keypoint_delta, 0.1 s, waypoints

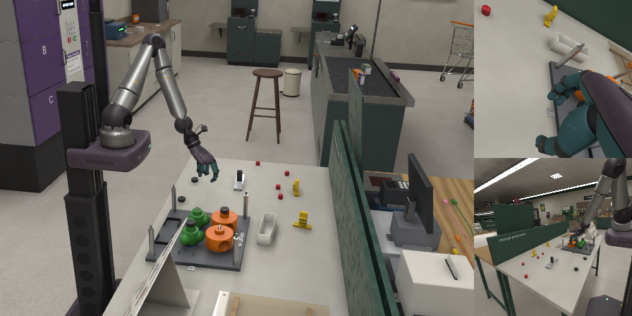R -97 837 1690, 0 100 -1, 81 0 -59, 55, tips 15 12 124, 24 82 125, 6 82 125, -10 40 66, -21 39 60. Base. Camera 964, 1 40 91, 100 -4 0

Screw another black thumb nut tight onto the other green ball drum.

R473512589483499481513500522t500500500i500500500m500500500r500501500l500500500 B500500500
